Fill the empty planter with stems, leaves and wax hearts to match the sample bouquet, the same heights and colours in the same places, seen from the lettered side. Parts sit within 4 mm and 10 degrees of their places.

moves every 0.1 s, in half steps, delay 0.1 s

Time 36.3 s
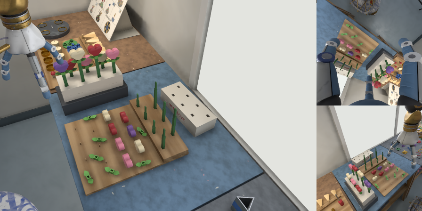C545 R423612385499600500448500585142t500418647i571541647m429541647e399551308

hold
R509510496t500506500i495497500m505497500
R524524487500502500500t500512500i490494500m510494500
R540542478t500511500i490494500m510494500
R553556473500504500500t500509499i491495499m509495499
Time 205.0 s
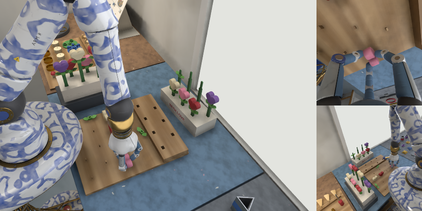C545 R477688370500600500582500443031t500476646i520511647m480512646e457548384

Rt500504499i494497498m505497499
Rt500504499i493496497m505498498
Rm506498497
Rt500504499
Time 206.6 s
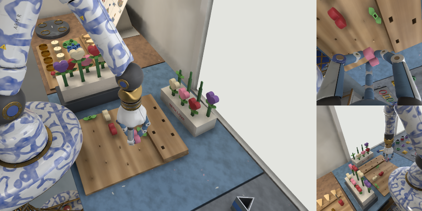C545 R485669384500600501583500444025t500479645i519511646m483509645e439541395

R545456582i493496497m504499498
R545458582500498500500
R547462582502498500500e494520536
R546464584502496500500m504500499
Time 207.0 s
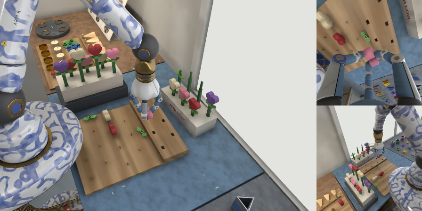C545 R495660402500600500584500446025t500479645i519511646m483508645e434543402

R544468586
R546470584500498498500
R548470585500496498500
R546472584
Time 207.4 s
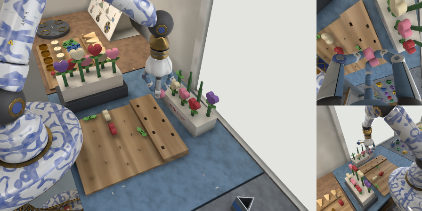C545 R505652421500600499585500448025t500480645i519511646m483508645e435549410

R546476584502498500500
R548478587502498498500m505500499
R550482587502496498500
R548488587
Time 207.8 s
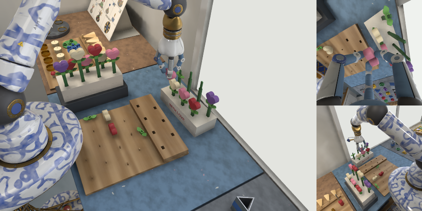C545 R516647441500600500586500450025t500480645i519511646m483508645e441558417

R548498585502498498500
R544508578502498498500i494496497m504501498
R531520554m504501499
R519528533502498500500i494496498m503501499
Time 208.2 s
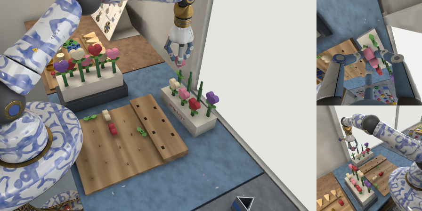C545 R525647458500600499587500451025t500480645i519511646m483509645e452573421

R509518514m503499499
R503506503i493496497
hold
hold
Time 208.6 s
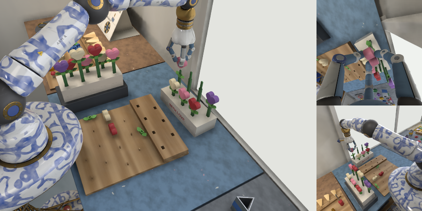C545 R527651461499600500588500452025t500480645i519511646m483509645e457579422

R500508498503502497500i494497498m503500499
R498518498506504493500
R497518497503504495500
R498514498t500502500
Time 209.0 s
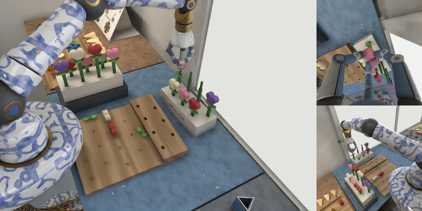C545 R527653461502600503587499450025t500480645i519511647m483508645e454577422

R500518498i495496498
R500520500t500501500m503501499e498512510
R500518500i496497498m502501499
R500514500t500500499i497498499m501502500
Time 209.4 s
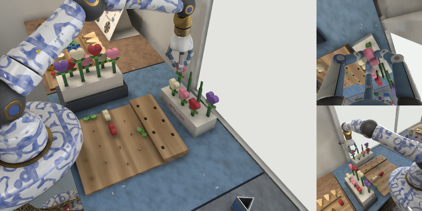C545 R527657461503600502586499450025t500479646i519511647m483509645e454578424

R500508500i498498499m500502501
R500502500t500499500
Rt500502500i495497498m503500499
Rt500504499i493496497m505499498
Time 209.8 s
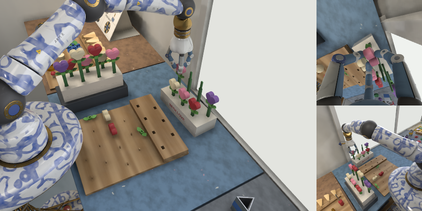C545 R527659461503600502586499450027t500479645i520511647m482509646e454579424

Rt500503499i495497498m504499498
Rt500500499i498499500m501500500
Rt500498500i501500500m499501501
Rt500497500i501501500m498501501
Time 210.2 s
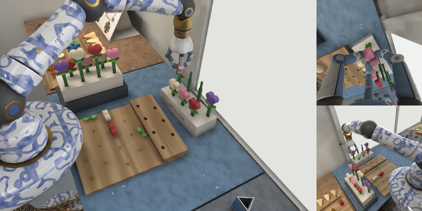C545 R527659461503600502586499450026t500479645i520511647m483509645e454579424

Ri502501500m497502501
Rt500497500i502501500m497502500
Rt500494501i506503500m493504500
Ri505503500m494504500
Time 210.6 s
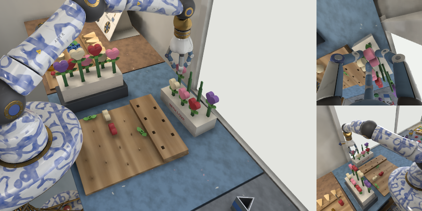C545 R527659461503600502586499450032t500476645i522512647m480510646e454579424

Rt500496501
Rt500498501m497503501
R500496500t500498500
R498482500m499501500
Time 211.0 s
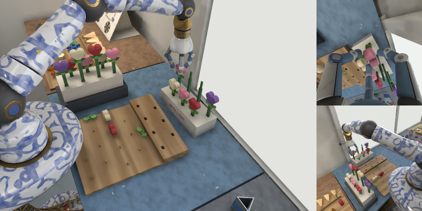C545 R527659461503600502586499450043t500471647i526515647m474514647e454579424

R495466497500502500500
R474460488500514500500
R451464481500526500500t500502500i497499500m503499500
R427480471500540500500t500504500i495498499m504498500
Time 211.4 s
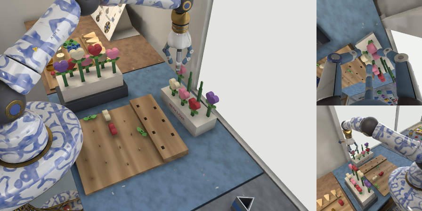C545 R523652459503600502582499443044t500470646i527515647m474515646e450574424

R411496465502552502500t500504500
R402506461502556502500t500501500i497498499m502499499
R402514461500556502500t500504499i493496498m506496498e412458500
R402518461498554502500t500501500i499499500m501499500
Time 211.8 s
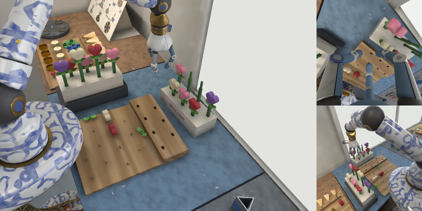C545 R503652451503600503556501417036t500473646i522513646m478513646e433560423

R404522462498554502500t500504499i496498499m504497499
R404528462500552502500t500500501i503502501m498501501
R404530462500552502500
R404532464499552504500
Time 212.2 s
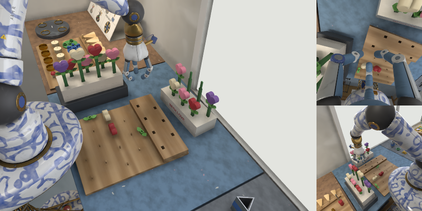C545 R482657443503600502518501402031t500476646i520512646m480511646e416553421

R406536464499550504500t500499500e436492492
R410538463500550502500e438498494
R411540465500548502500
R411544465499548504500
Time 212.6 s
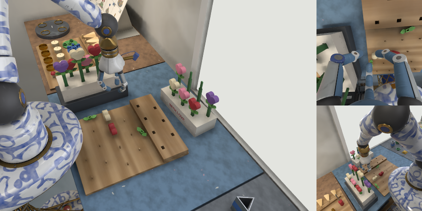C545 R462665435502600501479501402034t500475647i522513646m478512646e401550418

R413550466499546504500
R419556469500542502500
R427560471500538502500
R449554480500524502500e487524520
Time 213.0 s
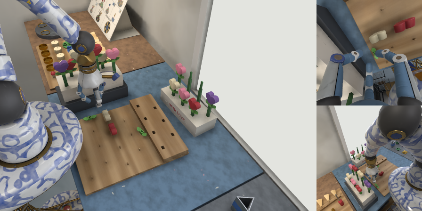C545 R443677427501600500447501415034t500474646i522513646m478512646e392551417

R472546489500510502500
R489526495
hold
R500500500500500500500
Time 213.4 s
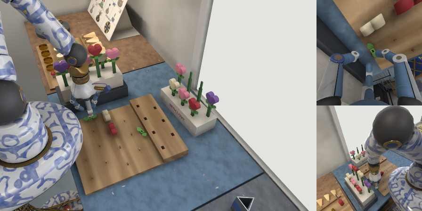C545 R437685425500600500441500420034t500474646i522513646m478512646e391555421

hold
hold
R501506496
R502516492
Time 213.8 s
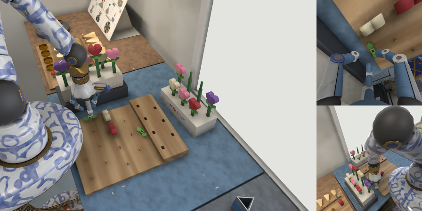C545 R437685425500600500441500420034t500474646i522513646m478512646e391555422

R503524495
R500526498
R500522500
R500516500t500503500i498499500m502499500
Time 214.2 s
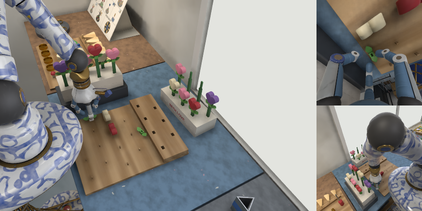C545 R438690424500600499440500420034t500474646i522513646m478512646e393559425

R500510500502502500500t500503499i497498499m503499499
R500506500t500504498i495497498m505497498
Rt500500501i501500500m500501500
Rt500502499i497498499m503498499
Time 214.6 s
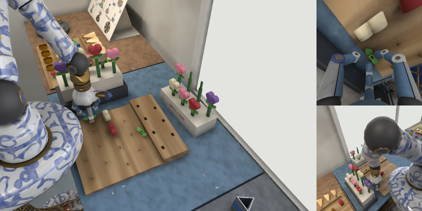C545 R438692424500600500440500420027t500478645i518511645m482511645e394561427

Rt500499501i501500501m499501501
Rt500504500i498499501m502499501
hold
Ri497498501m503498501
Rt500504500i496498500m503498500
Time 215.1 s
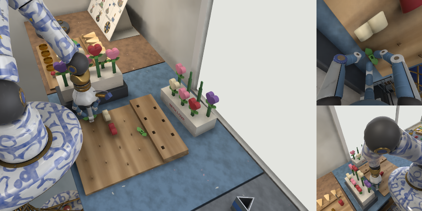C545 R438692424500600500440500420024t500481646i518510646m483510646e394561427

Rt500504500i496498500m504498500
Rt500504500i501500500m505497500
Rt500505500
Rt500505500m505497500
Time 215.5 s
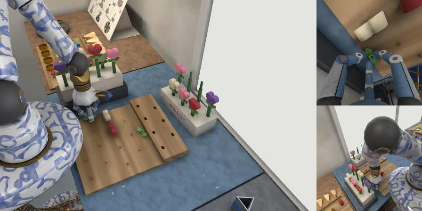C545 R438692424500600500440500420019t500484647i517510647m486508647e394561427

Rt500505500m505497499
Rt500505500m505497500
Rt500505500m506498500
Rt500506500m505498500
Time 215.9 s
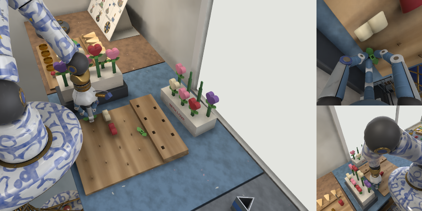C545 R438692424500600500440500420013t500489647i519511647m490505647e394561427

Rt500506499i498499499m506498499
Rt500503498i494497498m505498497
Rt500504497i492496497m506497496
Rt500505497i490494497m507496496
Ri491495497
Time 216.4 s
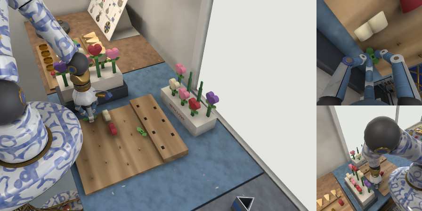C545 R438692424500600500440500420008t500492647i519511647m494504647e394561427

hold
Rt500504498i493496497m505497497
hold
R500498500
R502480500
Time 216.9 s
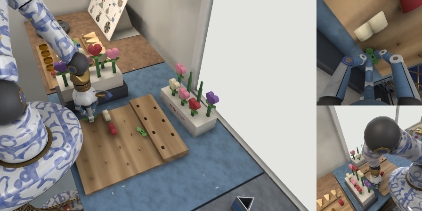C545 R438692424500600500440500420007t500493647i518510647m493503647e394561427

R506460499500498500500
R518438502500490500500e490460461
R535424508498482500500
R553422512498472500500m506497497
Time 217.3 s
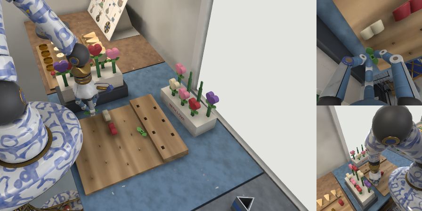C545 R440682425500600501444500417007t500493647i518510647m493503647e393554421

R567424513500464500500t500505498i492495497
R578432516500458500500m507497496
R584438517498456500500
R586444520498454500500
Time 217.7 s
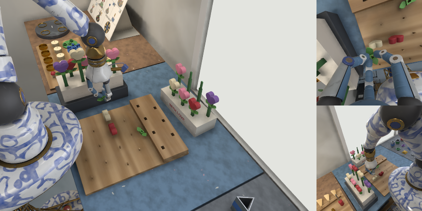C545 R455666428500600501469500405007t500493647i518510647m494503647e397547414

R588448520498454500500
R590452519500454500500
R590456519500454500500e554508508
R592460519500452498500e557512511
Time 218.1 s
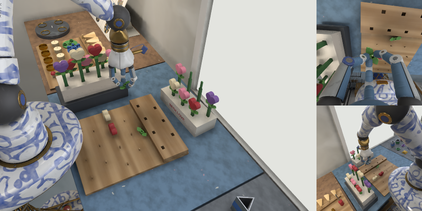C545 R475655432499600500505500400007t500493647i518510648m494503647e408547415

R592462521500452498500e561514510
R594464521500452500500e568518507
R594468521500452500500e570524506
R596472522502452498500e572528506
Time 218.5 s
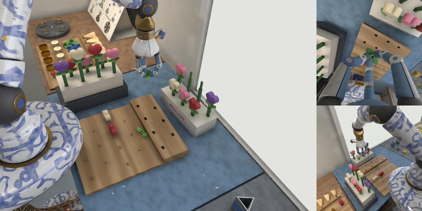C545 R495647437500600499541499409007t500493647i518510648m494503647e422550417

R598476520502450498500
R598480520502450500500
R597486522502450500500
R596496522500452498500
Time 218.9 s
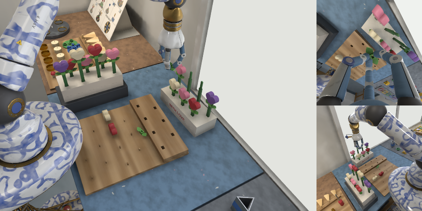C545 R517641442499600499572500431007t500493647i518510648m494503647e440558418

R588508520500456498500
R562520514502470498500
R537530508502486498500
R513520507
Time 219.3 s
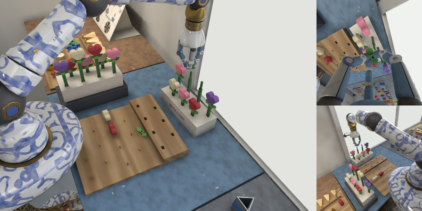C545 R534644445500600499588500453007t500493647i518510648m494503647e457571416

R503506503
hold
R500500500
hold
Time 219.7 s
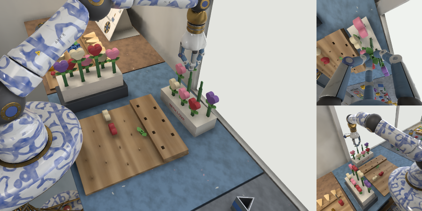C545 R535646446500600500589500454007t500493647i518510648m494503647e459574416

hold
R502508500502498502500
R502516500503498503500
R502518498
R500516500
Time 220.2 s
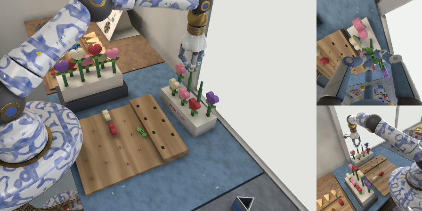C545 R535648446499600501589501455007t500493647i518510648m494503647e460575416

R500518500500500502500
R500522500
R500526500
R500526500
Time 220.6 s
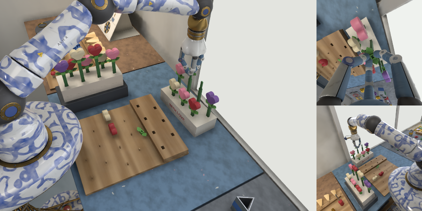C545 R535652446498600501589502455007t500493647i518510648m494503647e461577416

R500524500
R500520500
R500512500
hold
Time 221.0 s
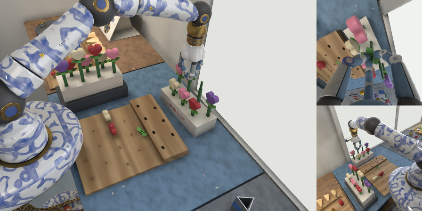C545 R535658446498600501589502455007t500493647i518510648m494503647e462579417

hold
Rt500502499i496498498m503498498
Rt500499500i499500500m501500500
Ri501500500m499501500
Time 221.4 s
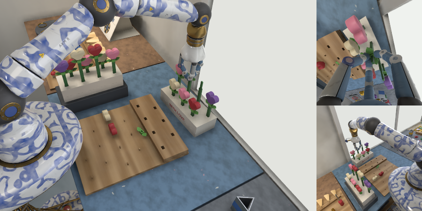C545 R535658446498600501589502455007t500493647i518510648m493503647e462579417

Rt500498500i501501500m498501500
Rt500498500i502501500
Rt500497500i502501500m497502500
Rt500488500i507504499m490507500
Rt500483500i510506499m485509500
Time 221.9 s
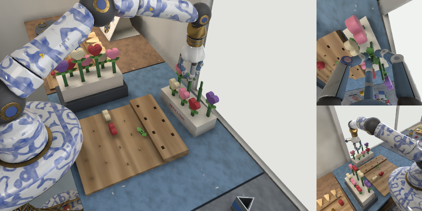C545 R535658446498600501589502455014t500489647i521512648m491504647e462579417

Rt500487500i507504499m488507500
Ri503502500
Ri498499500
Ri497498500
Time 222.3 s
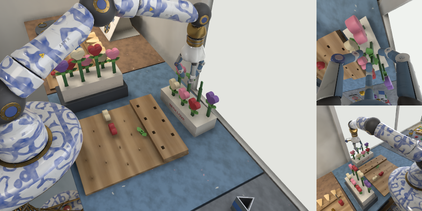C545 R535658446498600501589502455039t500475647i528516647m478512647e462579417

R498488500i496498500
R498470500i496498500
R497456497500502500500i496498500
R490450490498506500500e481476502
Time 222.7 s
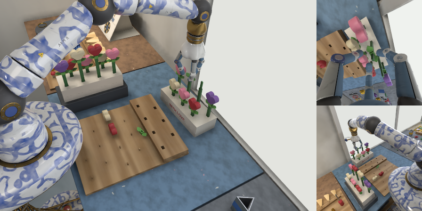C545 R535654446498600501589502455036t500475647i524514647m478512647e461577417

R473458475492514498500t500494500i503502500m495503500e459464509
R450476458485528494500t500489500i509505500m490506500
R435498444481538494500t500486500i512507500m488507500
R426516436479542491500
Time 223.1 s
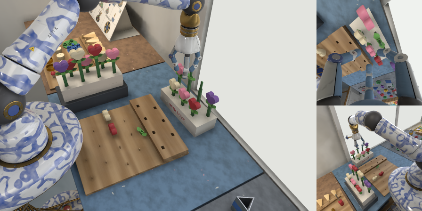C545 R527647439501600494581496442048t500467647i528516647m472516647e453569418

R425530434478542489500
R426538436480540489500
R428544438480538487500m499501500e431500531
R430550439480536487500
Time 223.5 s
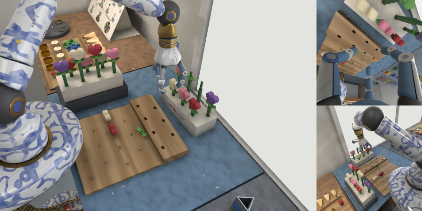C545 R511654424505598480559481421064t500460647i535520647m465520647e436561423

R429556441481536485500
R433560442483536486500
R440564447485532486500
R447572453487526487500
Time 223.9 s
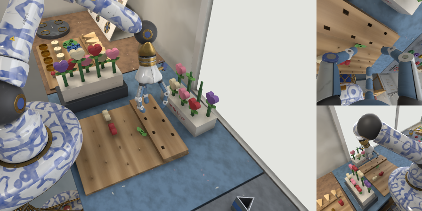C545 R496666411507594466533465412064t500460647i535520647m465520647e423565430

R459570464490520490500
R474558478495510495500
R486540489498504498500
hold
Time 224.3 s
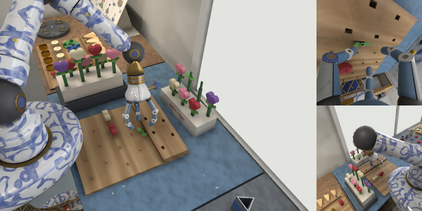C545 R489680404509591459519458411064t500460647i535520647m465520647e418573436

R500502500
hold
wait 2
R499508506
R500518510
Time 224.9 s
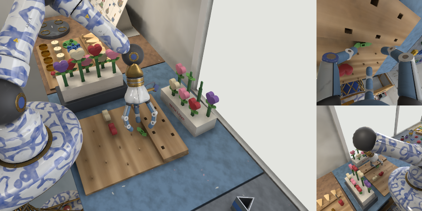C545 R488681404509591459519458411064t500460647i535520647m465520647e419574436

R501524506
R500524500
R500520500
R500516500
